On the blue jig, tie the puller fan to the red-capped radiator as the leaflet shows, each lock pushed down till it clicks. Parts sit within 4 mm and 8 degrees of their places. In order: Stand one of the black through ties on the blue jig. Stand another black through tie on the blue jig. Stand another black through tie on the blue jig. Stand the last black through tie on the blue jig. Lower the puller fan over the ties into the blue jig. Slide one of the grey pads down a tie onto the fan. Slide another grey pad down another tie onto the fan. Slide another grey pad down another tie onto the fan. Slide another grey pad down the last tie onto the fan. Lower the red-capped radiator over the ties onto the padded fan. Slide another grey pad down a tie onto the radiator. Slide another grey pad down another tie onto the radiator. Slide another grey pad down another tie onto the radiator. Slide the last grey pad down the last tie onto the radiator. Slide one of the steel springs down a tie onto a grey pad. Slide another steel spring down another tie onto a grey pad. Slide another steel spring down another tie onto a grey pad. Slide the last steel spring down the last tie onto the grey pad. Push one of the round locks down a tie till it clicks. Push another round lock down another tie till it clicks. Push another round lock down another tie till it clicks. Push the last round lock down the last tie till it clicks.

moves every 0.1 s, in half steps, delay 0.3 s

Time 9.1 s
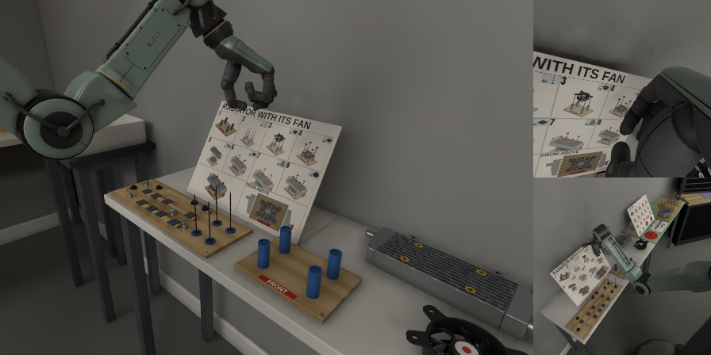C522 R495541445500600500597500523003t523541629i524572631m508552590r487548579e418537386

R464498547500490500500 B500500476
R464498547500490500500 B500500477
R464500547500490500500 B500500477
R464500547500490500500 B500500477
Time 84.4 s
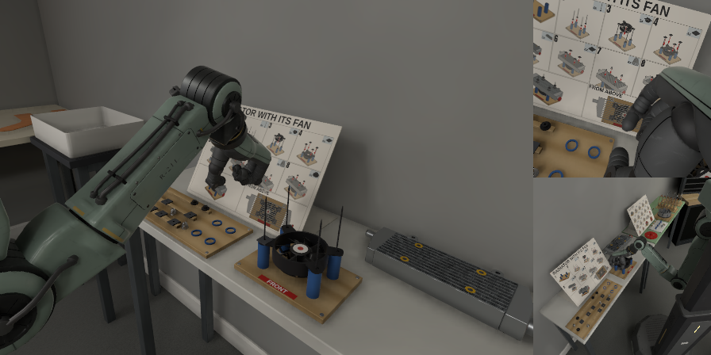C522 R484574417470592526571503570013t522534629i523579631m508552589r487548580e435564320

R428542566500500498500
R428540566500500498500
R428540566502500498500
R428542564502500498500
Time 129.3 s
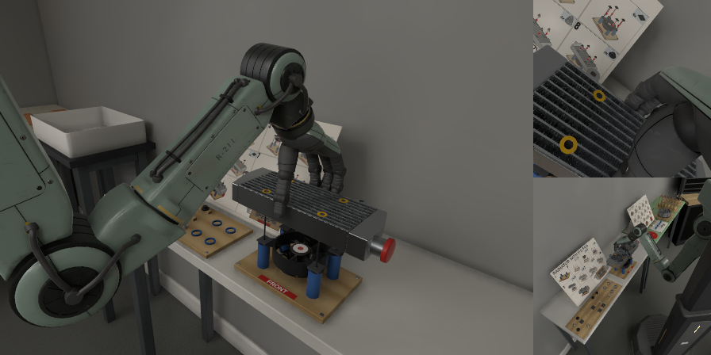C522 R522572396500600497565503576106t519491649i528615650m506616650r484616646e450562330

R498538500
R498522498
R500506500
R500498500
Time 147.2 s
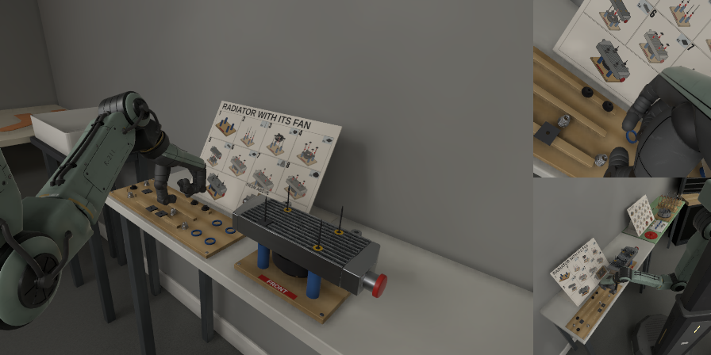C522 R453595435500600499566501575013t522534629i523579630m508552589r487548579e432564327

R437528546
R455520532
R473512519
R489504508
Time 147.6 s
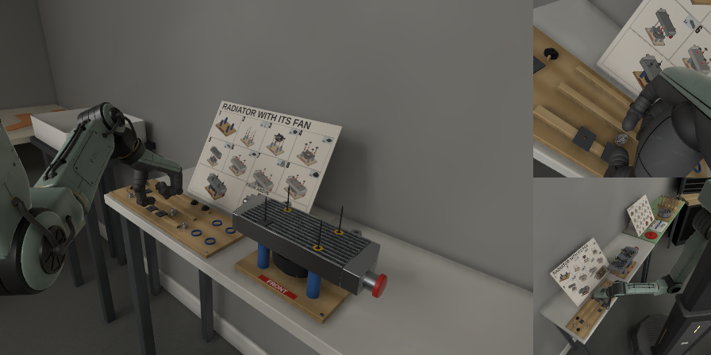C522 R436603447500600499565500576013t522534629i523579630m508552589r487548579e429562337

hold
hold
hold
R500514498
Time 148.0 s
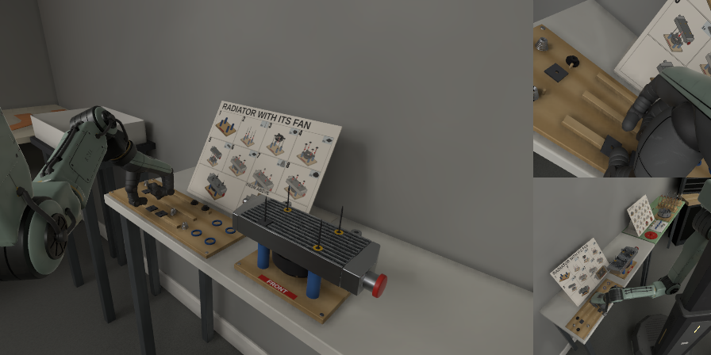C522 R431605451500600500565500576013t522534629i523579630m508552589r487548579e428561341

R500526498
R502526498
R502518500
R500510500
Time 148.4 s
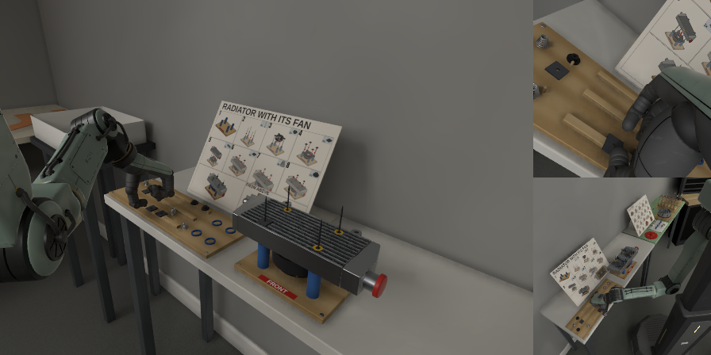C522 R431607451500600499565500576013t522534629i523579630m508552589r487548579e428561341

hold
hold
hold
Rt500503500i500497500
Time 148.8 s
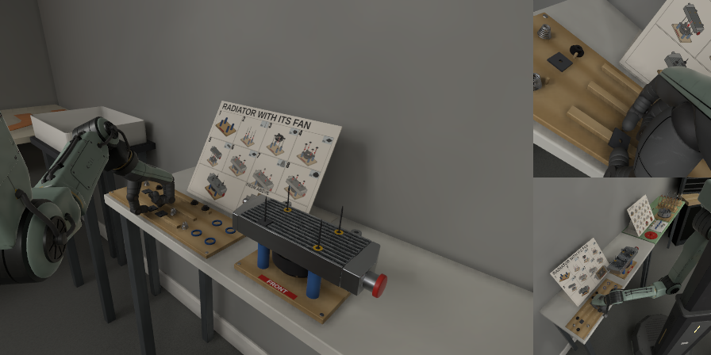C522 R431611451500600500565500576013t522534629i523579630m508552589r487548579e428561340

Rt500505500i501495500
hold
Ri501495500
Rt500498499i500499499
Rt500500498i500497498m500500498r500500498
Rt500502498m500500496r500500496
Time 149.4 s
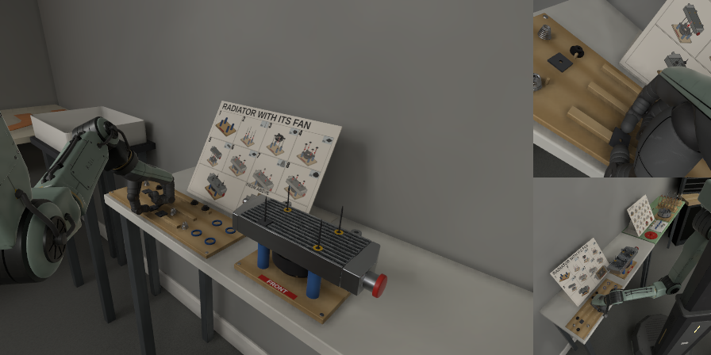C522 R431611451500600500565500576008t522537629i524575631m508552589r487548579e428561340

Ri500497499
Rt501504499m500500496r500500496
Rm500500496r500500497
Rm500500496r500500497
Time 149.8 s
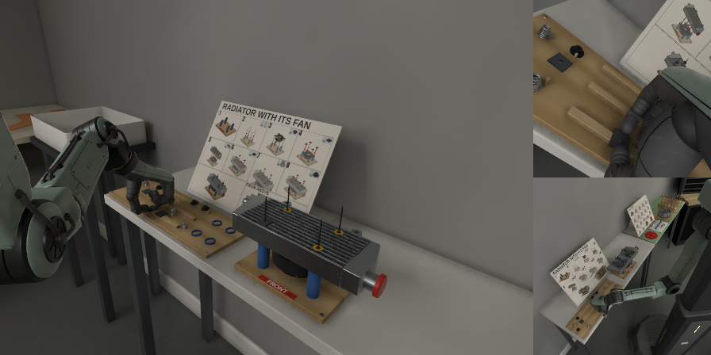C522 R431611451500600500565500576008t522536628i524574630m508552587r487549577e428561340

R502492500m500500496r500501497
R506478497
R523466490i501496499m500501497r500501498
R549462477r499501498
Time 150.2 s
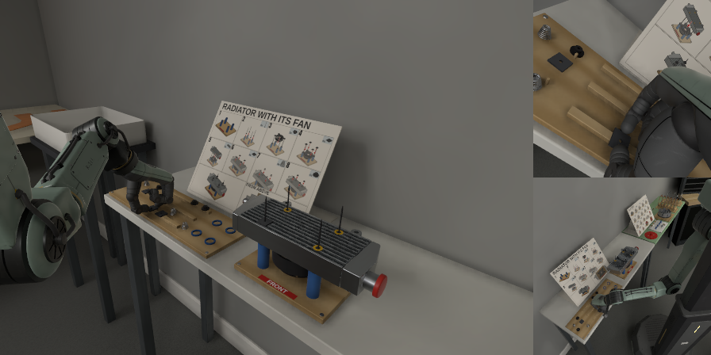C522 R431611451500600500565500576008t523536629i524574630m508552582r487549573e428561340

R570458469
R581456463500502500500
R585456464
R585456462
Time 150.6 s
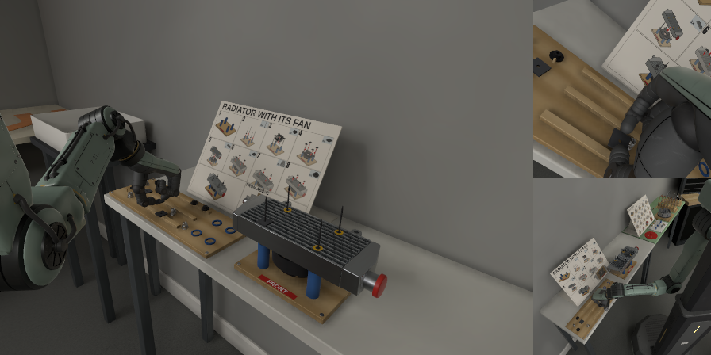C522 R439603447500600500565500576008t523536629i524574631m508553578r486550570e429562338

R583454463498502500500
R583456463
R585456464500502500500
R583456465
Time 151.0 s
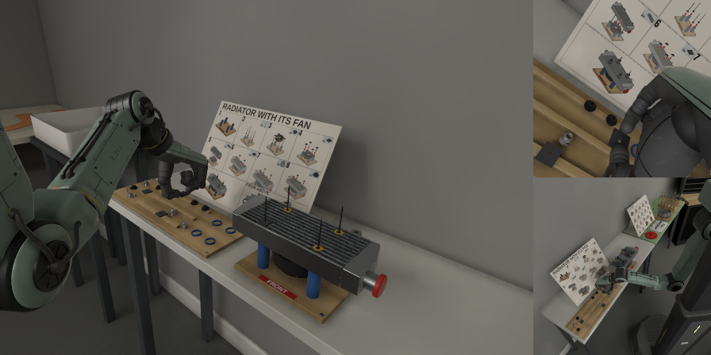C522 R458593439499600500566500575008t523536629i524574631m508553578r486550569e433563332

R583454463
R583454463498502500500
R585456464
R585458464
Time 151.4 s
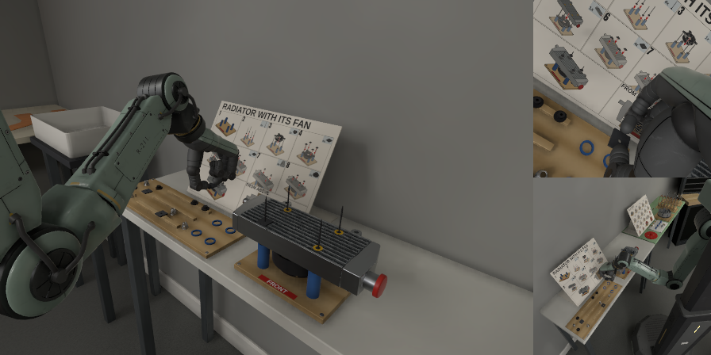C522 R476583431498600501566500575008t523536629i524574631m508553578r486550569e436563331

R587462462500502500500
R589468462
R588476460
R587486462
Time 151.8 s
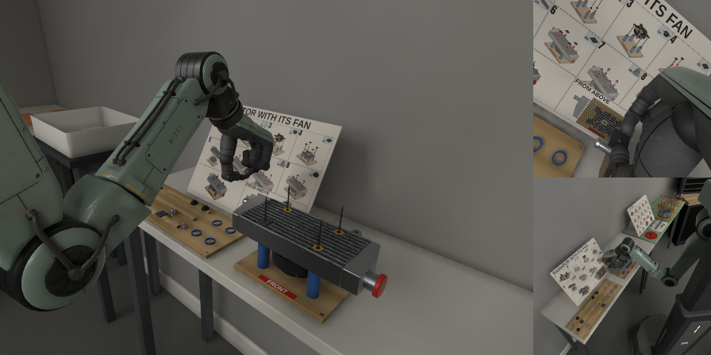C522 R495573423498600500567501574008t523536629i524574631m508553578r486550569e442562334

R574494469
R555496476
R532498484500500500500
hold
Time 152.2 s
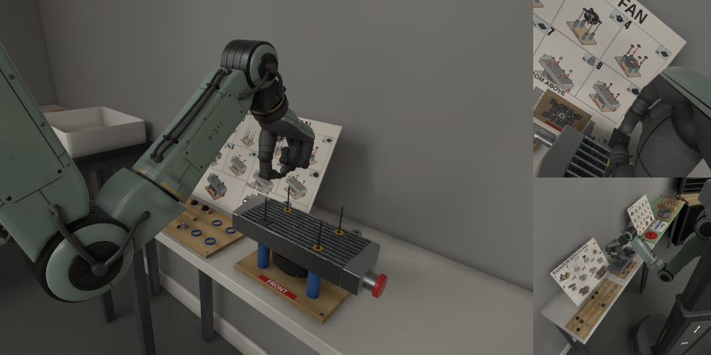C522 R515569414497600501567501574008t523536629i524574631m508553578r486550569e450560337

hold
hold
hold
hold
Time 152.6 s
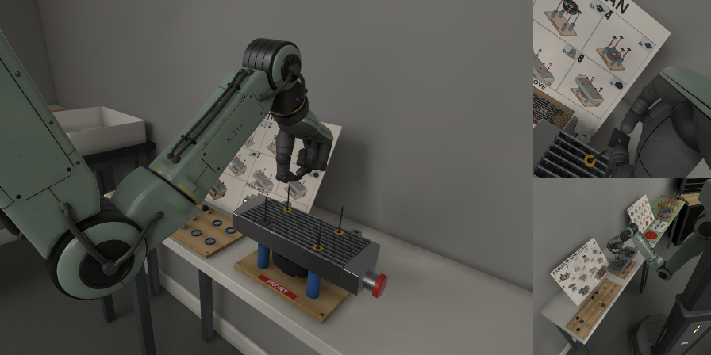C522 R521568412497600501567501574008t523536629i524574631m508553578r486550569e454559337

R493504497502500500500
R487508494504500501500
R487510494504500501500
R493510495
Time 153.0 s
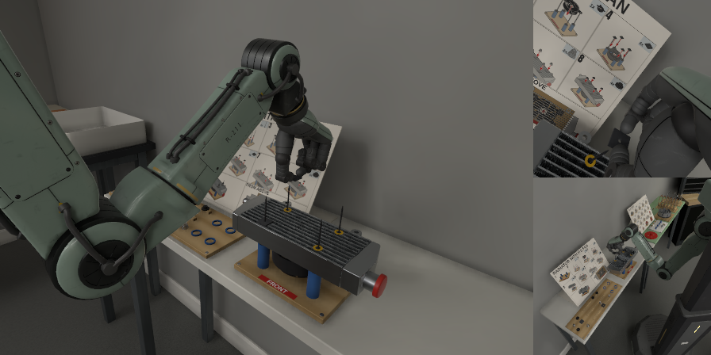C522 R521568412497600501567501574008t523536629i524574631m508553578r486550569e454559337

R498512498502500500500
R500516500
R500526500
R500536500
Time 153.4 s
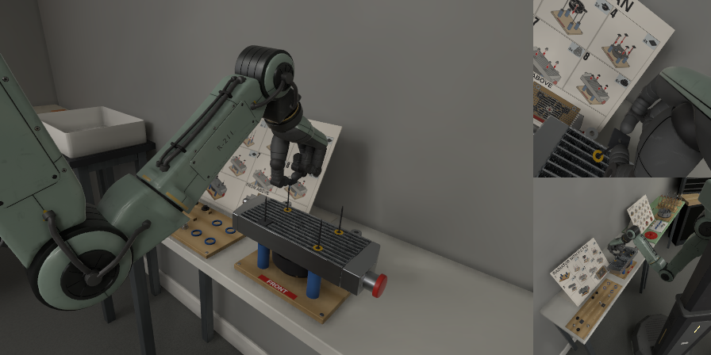C522 R518571411497600503567500574008t523536629i524574631m508553578r486550569e451561334

R500548500
R500556500
R500546498
R500530498
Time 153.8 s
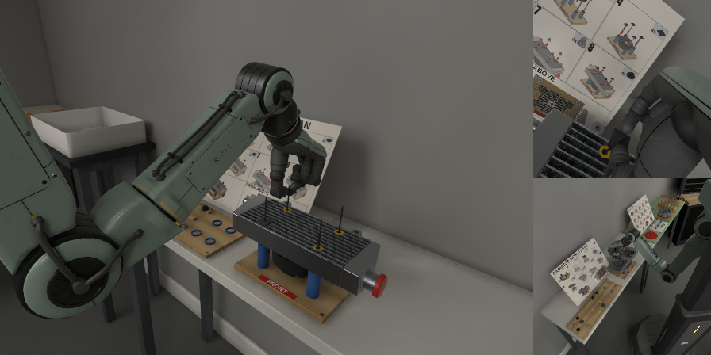C522 R518577411497600504567499574008t523536629i524574631m508553578r486550569e449561332

R500514500
hold
hold
Rt500502499i500498499
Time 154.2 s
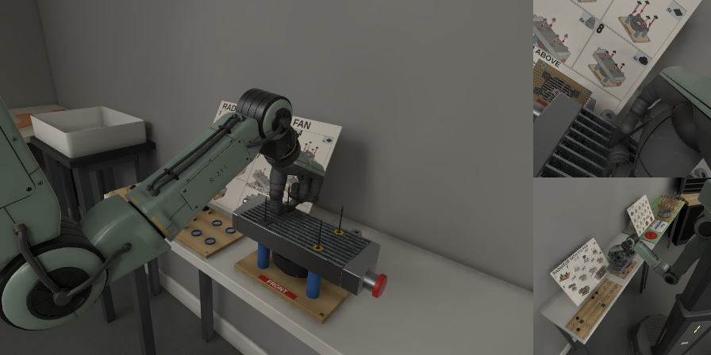C522 R518586411497600504567499574008t523536629i524574631m508553578r486550569e445562329

Rt500499500i500499500
Ri500501500
Rt500499500
Rt500499500i500502500
Rt500498500i500503500
Rt500494500i499507500m500500501r500500501
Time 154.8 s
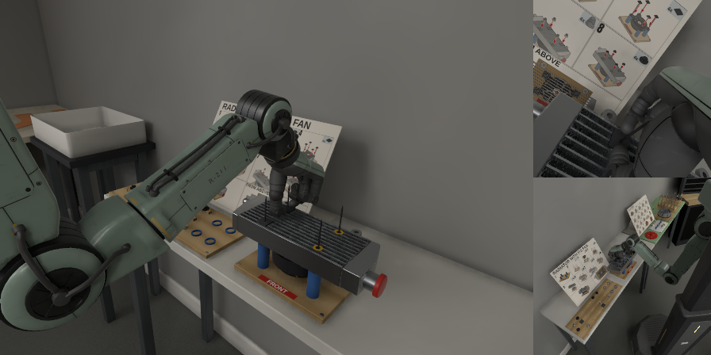C522 R518586411497600504567499574009t523535629i524574630m508553578r486550569e445562329

Rt500495500i499508500m500499505r500499505
Rt500497500i499507500m500500507r500499507
Ri499503500m500500507r501499507
R500488500t500501500i500499500m500500506r501499505
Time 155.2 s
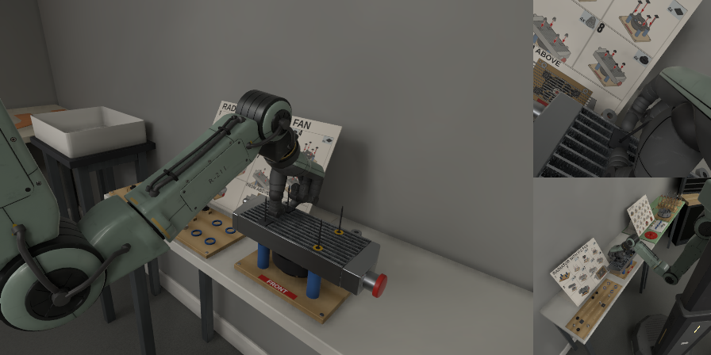C522 R518586411497600504567499574016t523531629i524579630m508553579r486550570e445562329

R500466500i500498500
R498442500m500500503r500500502
R496422501t500501500
R477440510500498500500m500500501
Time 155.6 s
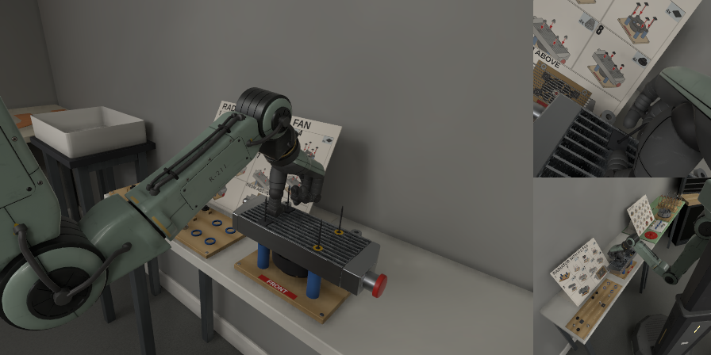C522 R518584411497600504567499574018t522530628i523582630m508553588r487549578e445562329

R445490524498494500500
R421526534498492500500
R413536538500490500500
R415538538500488500500
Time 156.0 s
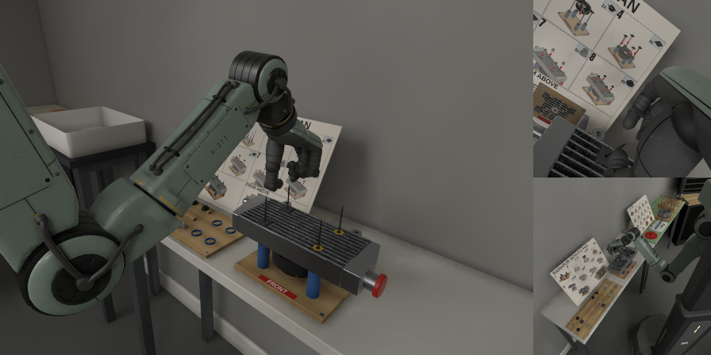C522 R515572412497600504567499575017t523531628i523582630m508553590r487549580e449561333

R417540535500488500500
R417538535500486500500
R417538535500486498500
R415538538500486500500
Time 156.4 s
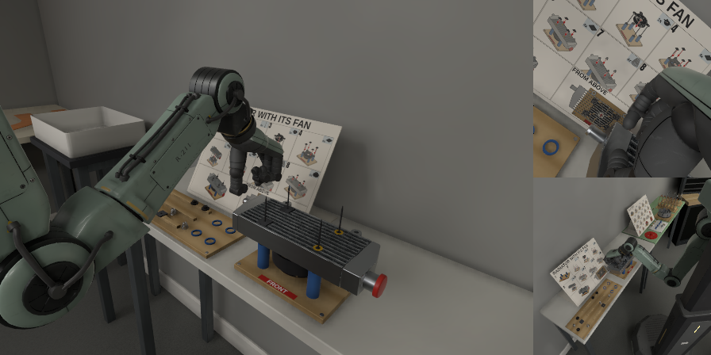C522 R496580421498600503560499580017t523531628i523582630m508553590r487549580e441563330

R415538538500484500500
R417536537500484500500
R417538535500486500500
R417538535500486500500
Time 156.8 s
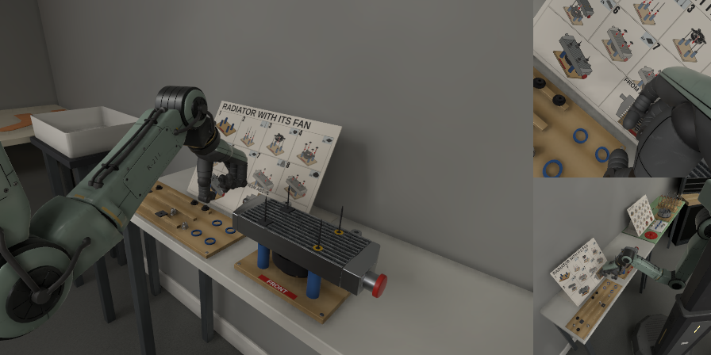C522 R477588429499600501551499586017t523531628i523582630m508553590r487549580e436564326

R417538535500488500500
R417536535500490500500
R421534534500490500500
R436528530500492502500
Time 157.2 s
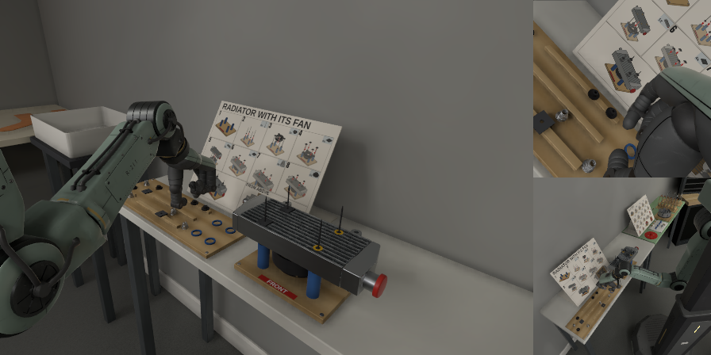C522 R458597437500600500542500591017t523531628i523582630m508553590r487549580e434564326

R453520523
R473512511502498502500
R489504504
R498500500500500500500
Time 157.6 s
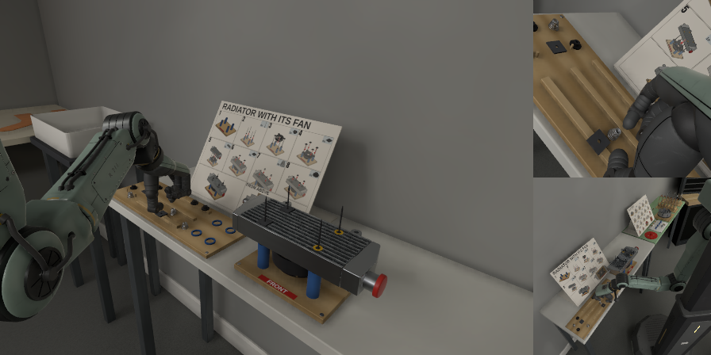C522 R442604444500600499536501593017t523531628i523582630m508553590r487549580e432563329

hold
hold
R500512500
R500526500
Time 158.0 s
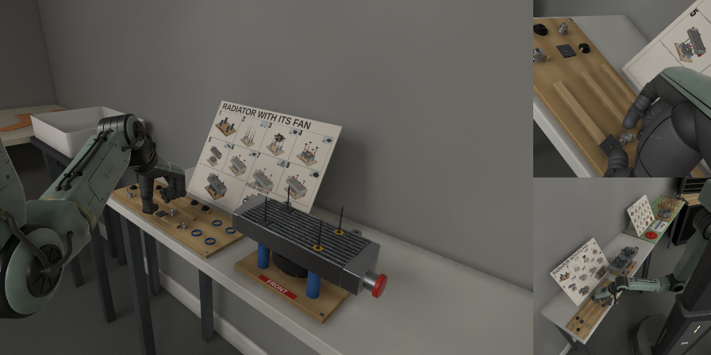C522 R440605444500600500536500593017t523531628i523582630m508553590r487549580e432563330

R502526498
R502518498
R500510498
hold
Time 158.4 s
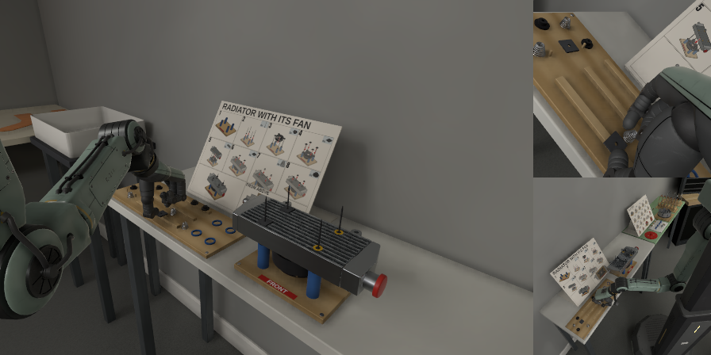C522 R440609445500600500536500593017t523531628i523582630m508553590r487549580e432563330

hold
Rt500501500i500499500
Rt500504500i501495500
hold
Rt499504500i500495500
Rt500502500i500495500
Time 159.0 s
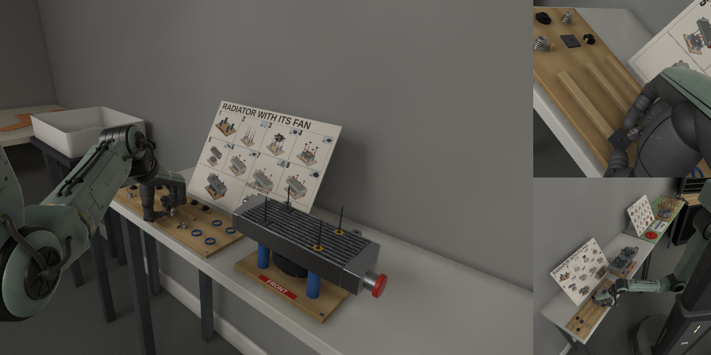C522 R440611444500600500536500593017t523532628i523581630m508553590r487549580e432563329

Rt500502500
Rt500502500i500495500
Rt500499500i500499500
Rt500501499i500498499m500500498r500500498
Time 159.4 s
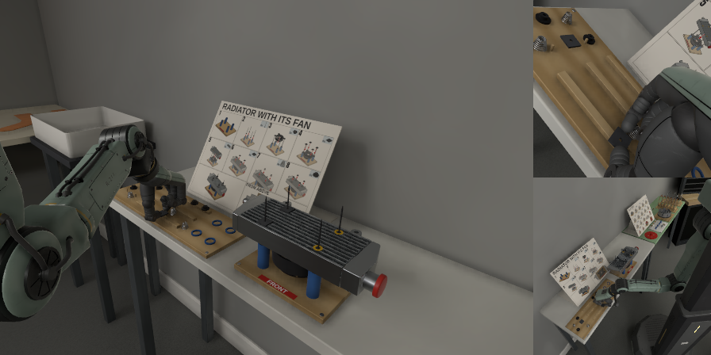C522 R440611444500600500536500593009t522536629i524575630m508553590r487549580e432563329

Rt501502498i501497498m500499496r500500496
Rt501504498i501496498
Rm500500496r500500497
Rm500500496r500500497
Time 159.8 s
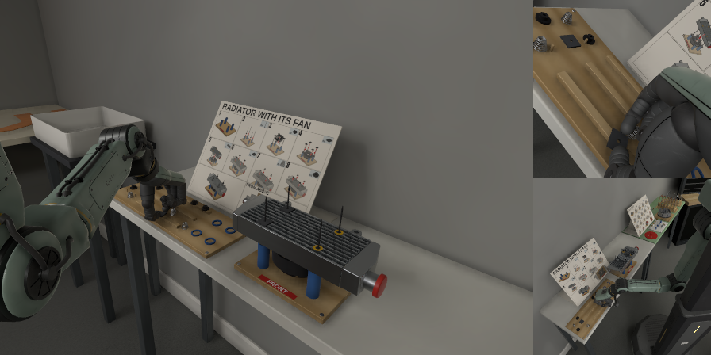C522 R440611444500600500536500593009t522535629i524573631m508553589r487549579e432563329

Rm500500496r500500497
Rm500500496r500500497
R500498500m500500496r500501497
R504486497
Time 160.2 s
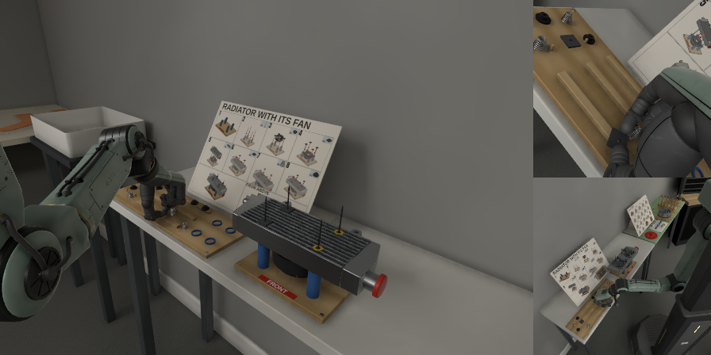C522 R440611444500600500536500593008t523536629i524574631m508552584r487549575e432563329

R509470492m500501498r500501498
R526462475500502500500
R546458459500504500500
R558454449500506500500
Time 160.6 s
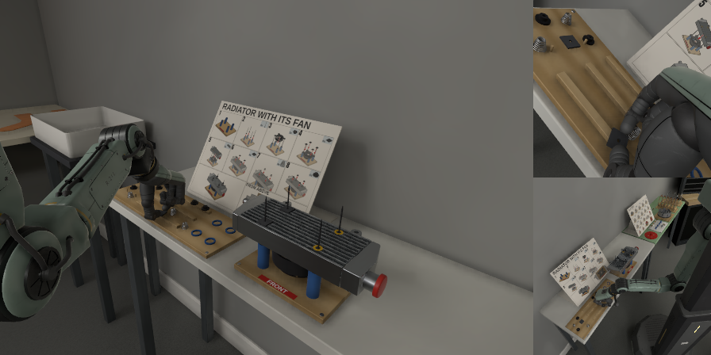C522 R440609444500600500536500593008t523536629i524574631m508552579r487550571e432563329

R563452442500508500500
R565450442498508500500
R565450442498508500500
R565452444498510498500
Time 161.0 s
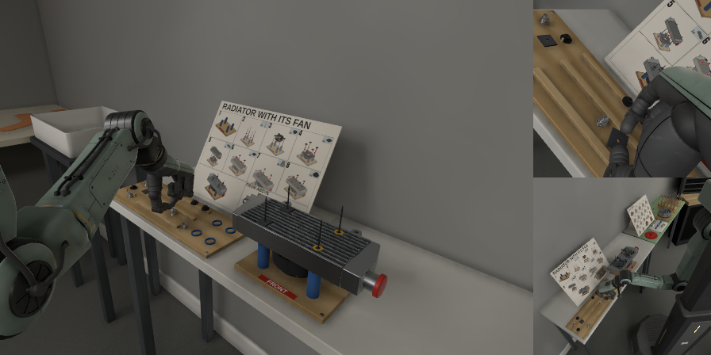C522 R449600436500600501538500592008t523536629i524574631m508553578r487550570e432564323

R565452444498512498500
R565450442500512498500
R565450442498510500500
R565452442498510500500
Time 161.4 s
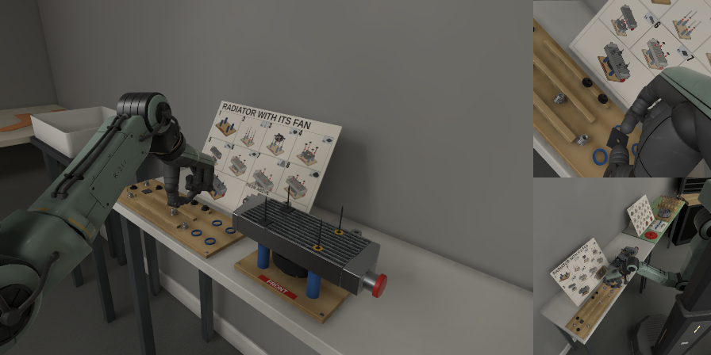C522 R463589423500600501544500590008t523536629i524574631m508553578r487550570e432564317

R567452443498512498500
R567456441498512498500
R571462441498512498500
R575470440498512498500
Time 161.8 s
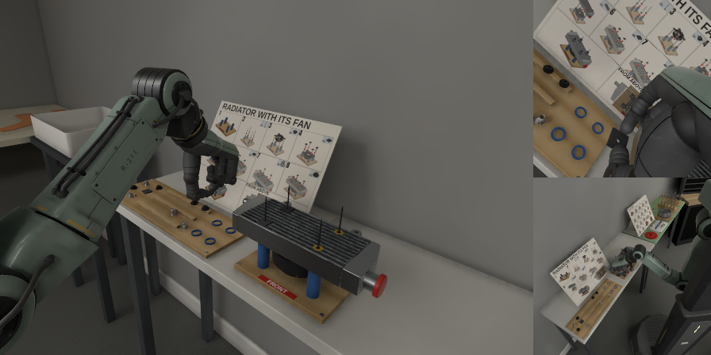C522 R478578410499600501551499586008t523536629i524574631m508553578r487550570e431564316

R577480442498512500500
R582490445498510500500
R586496448498510498500
R589498454498510498500
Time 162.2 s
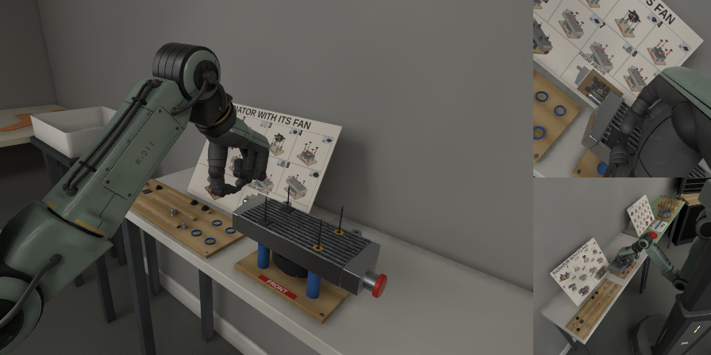C522 R493569397500600501559499581008t523536629i524574631m508553578r487550570e433564318

R590500459498508498500
R589500464500508498500
R584500471500508498500
R565500478
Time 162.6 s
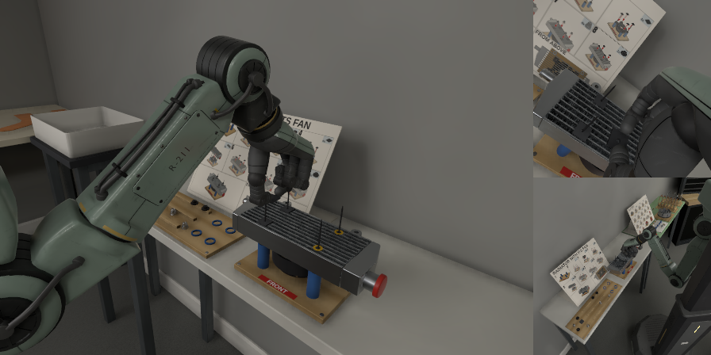C522 R512568386499600501565500576008t523536629i524574631m508553578r487550570e440564322

R542500486
R519500493
R506498497
hold
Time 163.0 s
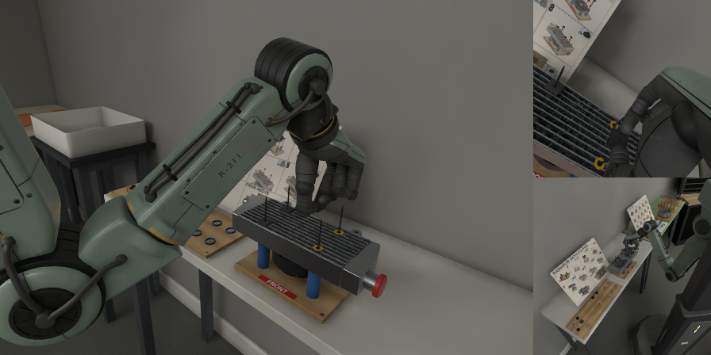C522 R530568379499600501568500573008t523536629i524574631m508553578r487550570e450562325

hold
hold
R495506497
R490510492
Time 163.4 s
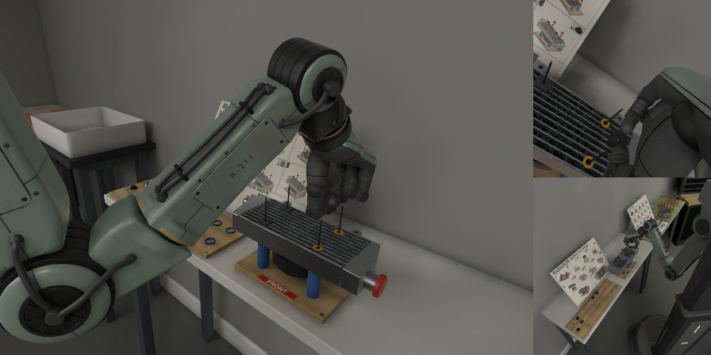C522 R532568378500600500568500573008t523536629i524574631m508553578r487550570e452562325

R490510492
R495510495
R500514498
R500516500500500502500
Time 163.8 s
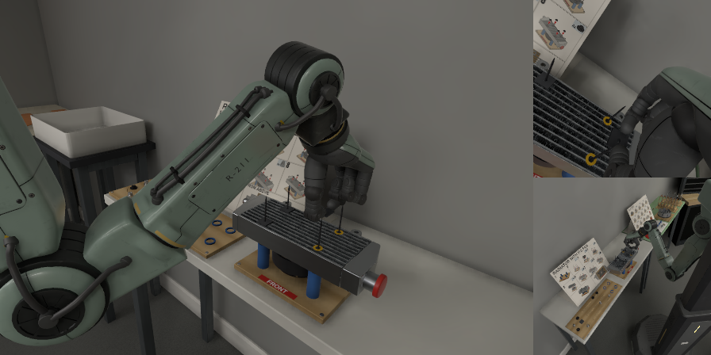C522 R531569377500600500568500573008t523536629i524574631m508553578r487550570e450562324

R500524500t499503499r500501499
R500534500
R500548500
R500556500
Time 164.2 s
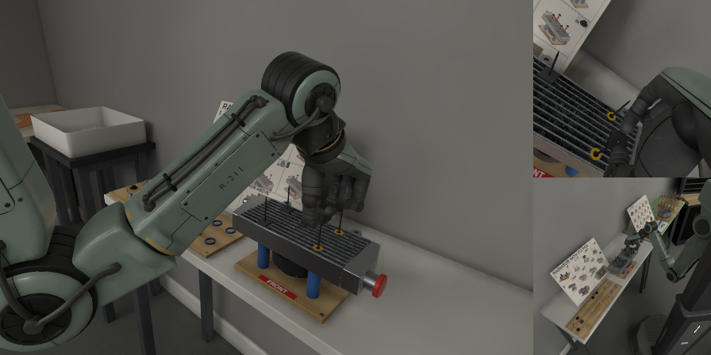C522 R531572377500600500568500573008t523536629i524574631m508553578r487550570e448563323

R500548500
R498530498
R498514498
R500504500
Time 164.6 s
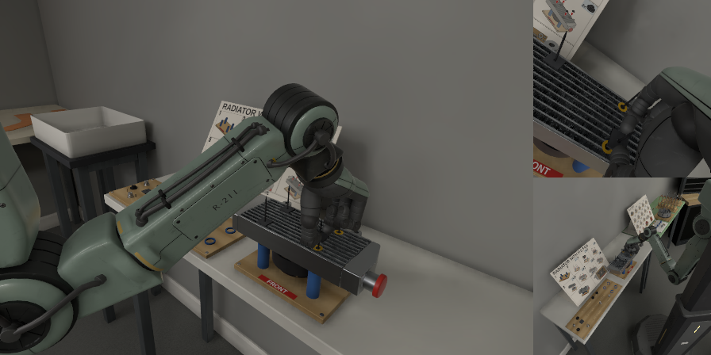C522 R531582377499600500568500573008t522536629i524573631m508553578r487551569e443563321

hold
hold
Rt500502499i500498499
Rt500501500i500500501
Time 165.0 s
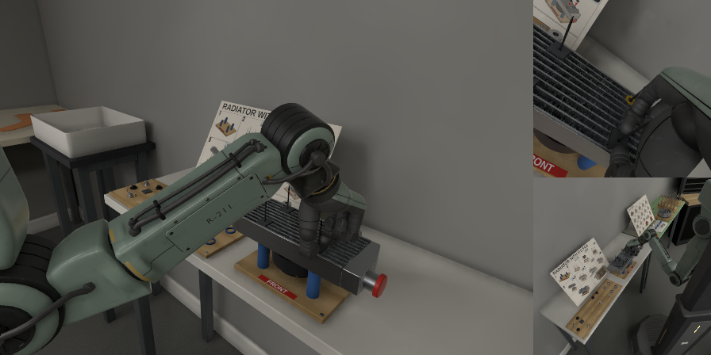C522 R530586376500600501568500573008t522536629i524573631m508553578r487551569e441564320

Rt500499500i500501500
hold
Rt500498500i500502500
Rt500498500i500503500
Rt500495501i499505501
Rt500495500i499505500
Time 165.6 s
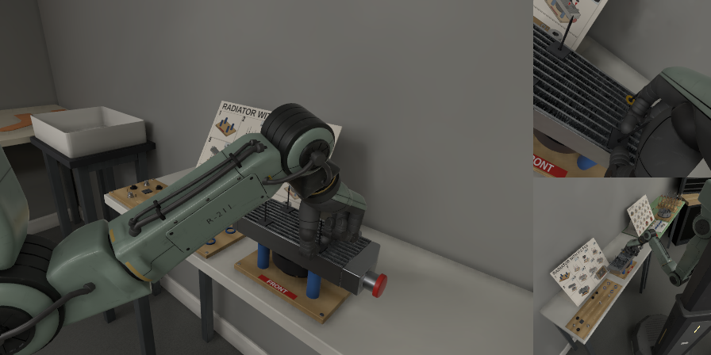C522 R531586377500600501568500573009t522535629i524574630m508553578r487551569e441564320

Ri499504500
Ri499503501
R500486500t500501500i499503501m500499512r500497511
R500462500i500500501m500499511
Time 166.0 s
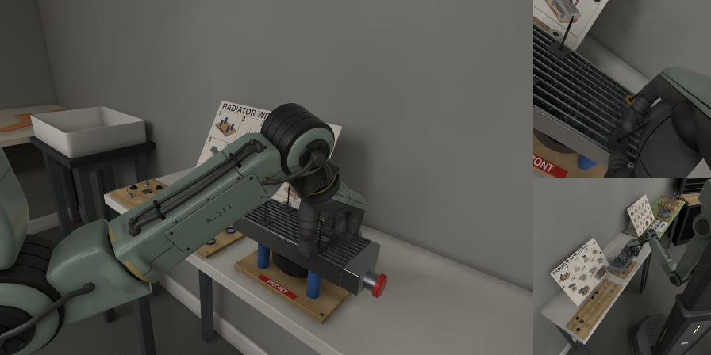C522 R530586377500600501568500573017t522530629i524578630m508553578r487551569e441564320

R498438502t501504499i501496499m500500507r500499507
R493420507i501495498m500500497r500501497
R474428525500494500500t500501500i500501500m500500501r500500501
R446458552500488500500t500501501
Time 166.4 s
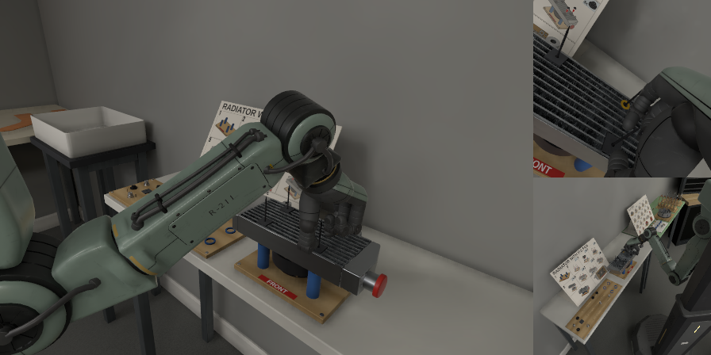C522 R530581377500600501568500573016t522531629i523580631m508552588r487548579e443563321

R427482570498482500500
R422492575498478498500
R422498573500476500500
R423508571500474500500
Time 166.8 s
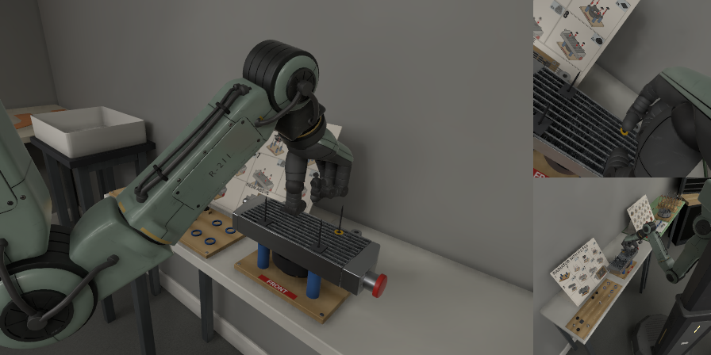C522 R522568384500600500564499577014t522533629i523579630m508552589r487548579e447563324

R423516571500472500500
R424524573502470500500
R426528572502468500500
R425532570500468500500
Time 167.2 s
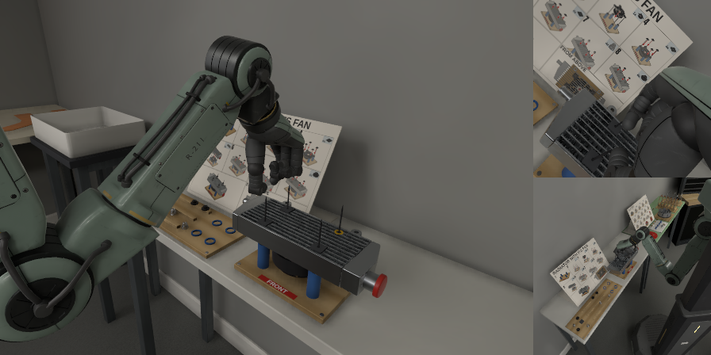C522 R505569401502600499548500588013t522534629i523580631m508552589r487548580e443563326

R425534570500466500500
R425534570502464500500
R425534570502464498500
R427534568502466498500
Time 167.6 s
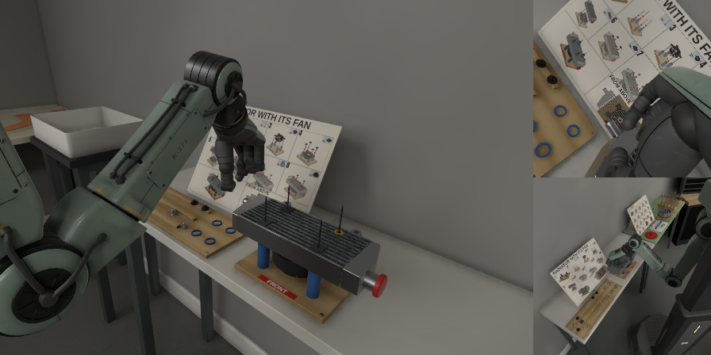C522 R488575416503600498526501597013t522534629i523580631m508552589r487548580e440563328

R427534568502466500500
R425534570502464500500
R425534570500464500500
R427534570500466500500
